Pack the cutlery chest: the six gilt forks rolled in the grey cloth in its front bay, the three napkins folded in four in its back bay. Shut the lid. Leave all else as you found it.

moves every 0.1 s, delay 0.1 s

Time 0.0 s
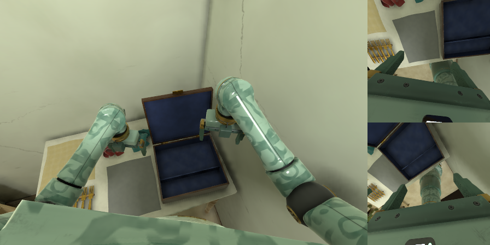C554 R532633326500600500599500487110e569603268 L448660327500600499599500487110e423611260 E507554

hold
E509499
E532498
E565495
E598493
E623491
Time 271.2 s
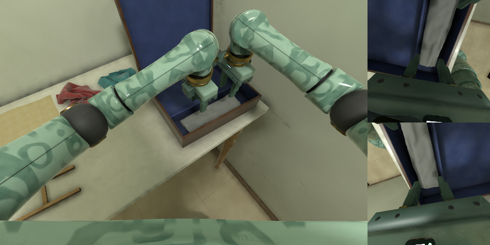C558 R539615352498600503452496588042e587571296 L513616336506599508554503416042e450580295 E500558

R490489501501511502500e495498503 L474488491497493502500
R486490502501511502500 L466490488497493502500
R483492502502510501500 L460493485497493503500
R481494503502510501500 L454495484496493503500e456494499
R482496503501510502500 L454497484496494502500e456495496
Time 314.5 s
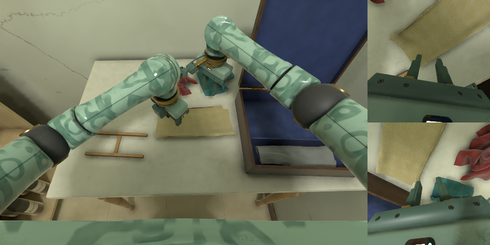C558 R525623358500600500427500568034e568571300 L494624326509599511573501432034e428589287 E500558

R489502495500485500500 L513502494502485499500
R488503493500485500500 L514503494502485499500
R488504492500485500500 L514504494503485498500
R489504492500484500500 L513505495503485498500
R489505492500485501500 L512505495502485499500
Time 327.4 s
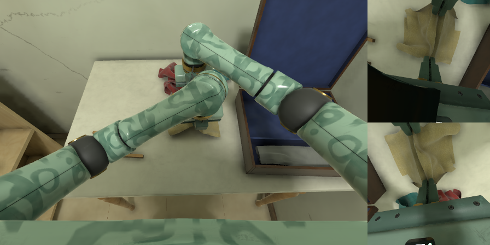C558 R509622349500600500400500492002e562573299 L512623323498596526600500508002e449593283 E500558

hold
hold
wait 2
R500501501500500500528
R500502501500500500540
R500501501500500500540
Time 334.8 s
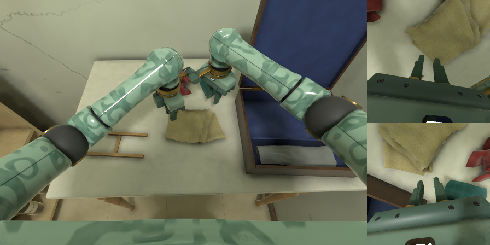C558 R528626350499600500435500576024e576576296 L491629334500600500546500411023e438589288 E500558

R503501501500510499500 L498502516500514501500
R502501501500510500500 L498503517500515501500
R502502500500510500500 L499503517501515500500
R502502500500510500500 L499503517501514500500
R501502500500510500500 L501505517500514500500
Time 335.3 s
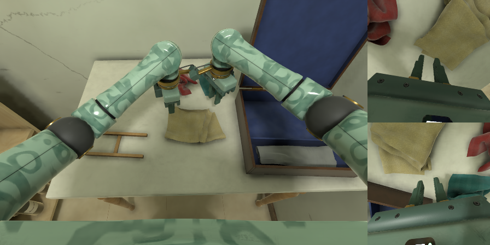C558 R530627351500600500450500587024e577576296 L490630343500600500520500402023e441586291 E500558

R500503500500509500500 L505514519500513500500
R500504499500507500500 L507522520501511500500
R500503499 L506516513501507500500
R500501499501501500500
hold
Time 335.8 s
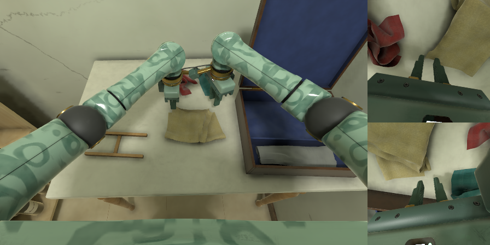C558 R530629351500600499463500593024e576576296 L492638352500600499500499400023e449580294 E500558

R500499500500500500500
R500499500
L500501500
L500505499
L501509498
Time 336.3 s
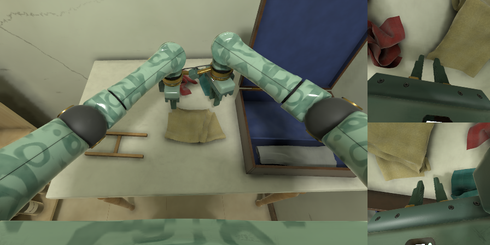C558 R530629351500600500463500593024e577576296 L492638352500600500499500400023e449581294 E500558

L501512498
L501511499
L501507499
hold
hold
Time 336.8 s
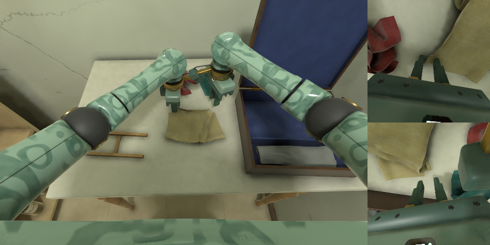C558 R530629351500600500463500593024e577576296 L493643352500600500499500400023e451581294 E500558

hold
L500502497500500500496
L500502494
L499502493500500500496
L499502493
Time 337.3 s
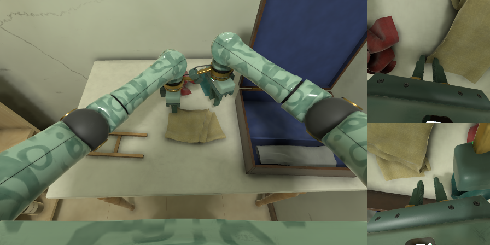C558 R530629351500600500463500593024e577576296 L493643351500600500499500400015e450582293 E500558

L499502495500500500496
L500502497
L500502499500500500497
hold
L500502499500500500497
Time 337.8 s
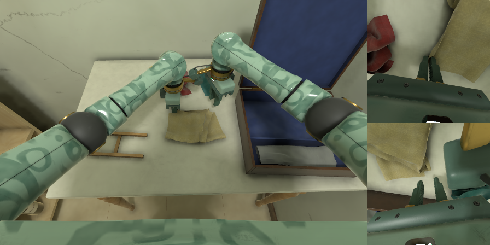C558 R530629351500600500463500593024e577576296 L493643350500600500499500400006e449583293 E500558

hold
hold
L497494497
L495487496
L493484496
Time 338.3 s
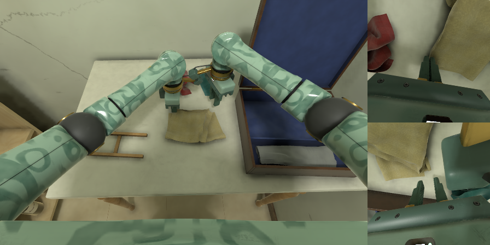C558 R530629351500600500463500593024e577576296 L492641349500600500499500400002e448584292 E500558

L493486496
L491489496
L489492497
L487493497
L485494496
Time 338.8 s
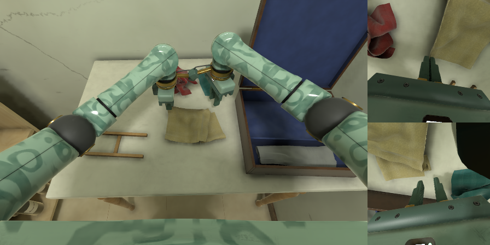C558 R530629351500600500463500593024e577576296 L487635347500600500499500400002e442585292 E500558

L483495496
L481496497
L479497497
L479498497
L487499498
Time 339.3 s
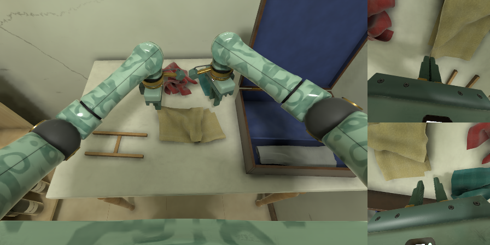C558 R530629351500600500463500593024e577576296 L477633345500600500499500400002e433587290 E500558

hold
L500500500
hold
hold
R491508499500499500500
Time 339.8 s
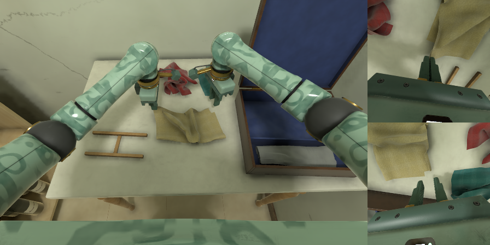C558 R530629351500600500463500593024e577576296 L475633345500600500499500400002e431587289 E500558

R483516499500498500500
R482518498500498500500
R487516499500498500500
R494515499
R497514499
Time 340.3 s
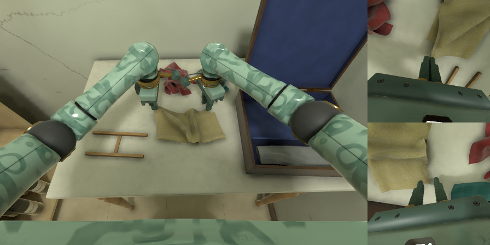C558 R523637351500600499460501592024e570579296 L475633345500600500499500400002e431587289 E500558

R499511499
R499507500
R499503500
hold
hold
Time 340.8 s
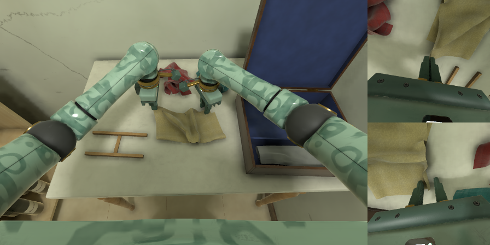C558 R522641351500600499460500592024e568580295 L475633345500600500499500400002e431587289 E500558

R501499499501500500496
R501499500
R500500500500500500496
hold
R499499500500500500496
R500499500
